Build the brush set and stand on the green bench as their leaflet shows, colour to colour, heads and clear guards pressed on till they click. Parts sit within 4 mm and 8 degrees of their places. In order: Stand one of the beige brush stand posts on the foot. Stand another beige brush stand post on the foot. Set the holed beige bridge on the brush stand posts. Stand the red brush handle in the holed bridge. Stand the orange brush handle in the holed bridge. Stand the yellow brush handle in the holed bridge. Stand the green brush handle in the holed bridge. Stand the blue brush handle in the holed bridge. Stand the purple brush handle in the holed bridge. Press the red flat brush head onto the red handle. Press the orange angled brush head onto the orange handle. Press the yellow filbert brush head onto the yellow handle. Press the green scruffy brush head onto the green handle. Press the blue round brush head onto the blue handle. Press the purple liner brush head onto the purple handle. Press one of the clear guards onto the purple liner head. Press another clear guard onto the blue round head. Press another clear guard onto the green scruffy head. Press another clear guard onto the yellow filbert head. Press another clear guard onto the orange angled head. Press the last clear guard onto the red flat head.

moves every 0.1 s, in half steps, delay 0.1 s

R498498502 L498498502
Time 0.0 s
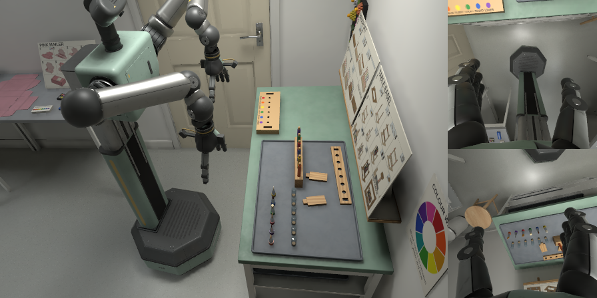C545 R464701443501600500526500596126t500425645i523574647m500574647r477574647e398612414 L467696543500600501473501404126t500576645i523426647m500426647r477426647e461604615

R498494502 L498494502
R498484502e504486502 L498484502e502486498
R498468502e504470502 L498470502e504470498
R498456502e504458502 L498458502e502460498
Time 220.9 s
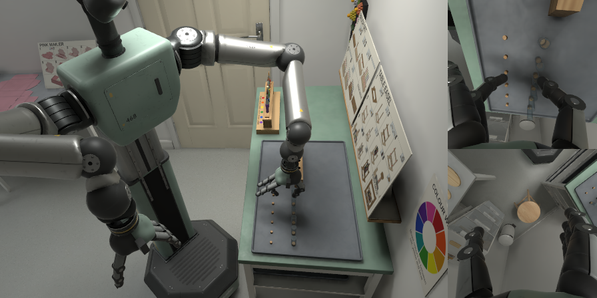C545 R434670343501600500571500570126t500425645i523574647m500574647r477574647e361581352 L526753439492600501599508485048t500533644i523400631m500468646r477398629e535649503

L503504394
L505504394
L507504398
L504506406
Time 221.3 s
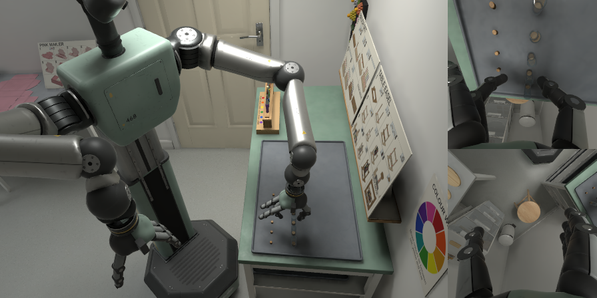C545 R434670343501600500571500570126t500425645i523574647m500574647r477574647e361581352 L527755415493600501599507485048t500533644i523400631m500468646r477398629e530651481

L502510430
L502512458
L499508484
L500502498
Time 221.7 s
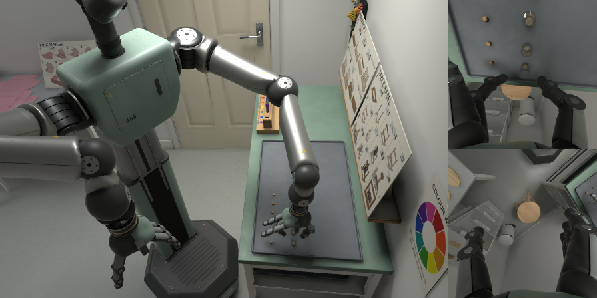C545 R433671343501600500571500570126t500425645i523574647m500574647r477574647e361581352 L527757403493600501599507485048t500533644i523400631m500468646r477398629e524653469

hold
hold
hold
hold
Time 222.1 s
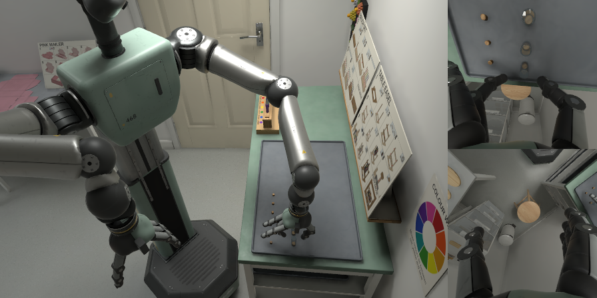C545 R434670343501600500571500570126t500425645i523574647m500574647r477574647e361581352 L528757403493600501599507485048t500533644i523400631m500468646r477398629e524653469

L500498504
hold
hold
L500498504
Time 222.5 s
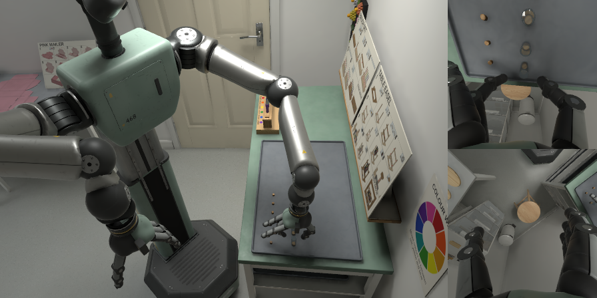C545 R433670343501600500571500570126t500425645i523574647m500574647r477574647e361581352 L528757404493600501599507485048t500533644i523400631m500468646r477398629e524653469

hold
hold
L500508504t500497500i500497498m500503500
L502520504500498500500t500496500m500505500
L502532504
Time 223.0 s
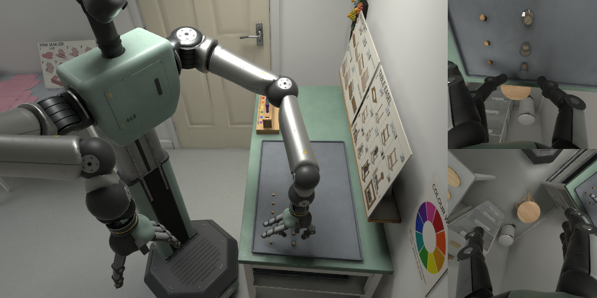C545 R433670343501600500571500570126t500425645i523574647m500574647r477574647e361581352 L528759404493600501599507485045t500532644i523399630m500469646r477398629e524654469

L500540504498498498500t500496500m500505500
L498536504t500496500m500505500
L500524502t500496500
L498510502t500496500m500504500
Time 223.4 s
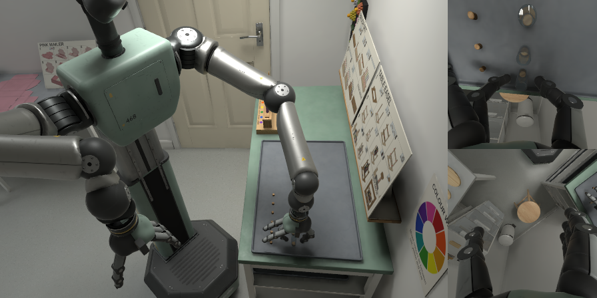C545 R434670343501600500571500570126t500425645i523574647m500574647r477574647e361581352 L528767404494600500599506486035t500528644i523397629m500475646r477398629e521658467

L498502504t500496500m500504500
Lt500496500m500504500
Lt500496500m500504500
L500498502t500496500m500504500
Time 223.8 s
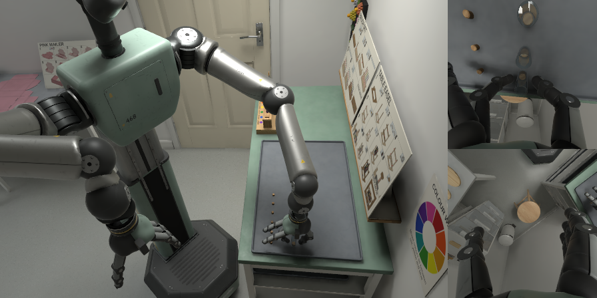C545 R433670343501600500571500570126t500425645i523574647m500574647r477574647e361581352 L528768404494600500599506486026t500523644i523397629m500480646r477398629e521659467

Lt500496500m500504500
Lt500496500m500504500
Lt500496500m500504500
Lt500496500m500504500
